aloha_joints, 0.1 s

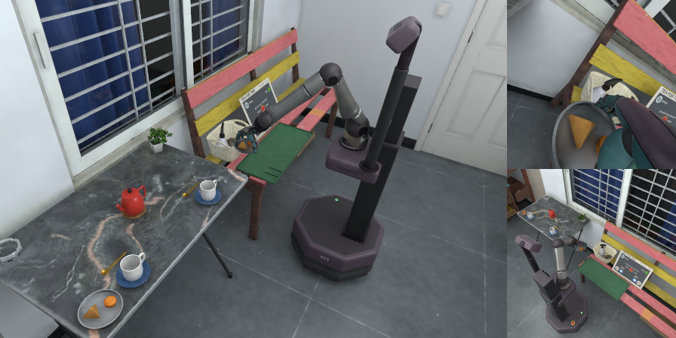R joints -46 37 -15 98 -44 31 92, 549 230 743, 0 0 -100, 93 -37 0, 96, tips 16 -23 117, 21 117 118, 4 117 120, -12 113 118, -28 108 100. Torso joints 501. Base. Camera -124 1572 1771, 33 -71 -62, -88 -46 7
[-0.799, 0.651, -0.266, 1.718, -0.764, 0.548, 1.611, 1.00, 0.016, -0.023, 0.117, 0.021, 0.117, 0.118, 0.004, 0.117, 0.120, -0.012, 0.113, 0.118, -0.028, 0.108, 0.100, 0.501, 0.000, 0.000, 0.000]

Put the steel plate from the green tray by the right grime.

[-0.862, 0.673, -0.201, 1.617, -0.742, 0.620, 1.556, 1.00, 0.013, -0.021, 0.117, 0.020, 0.108, 0.121, 0.004, 0.111, 0.121, -0.012, 0.108, 0.120, -0.028, 0.107, 0.100, 0.501, 0.000, 0.000, 0.000]
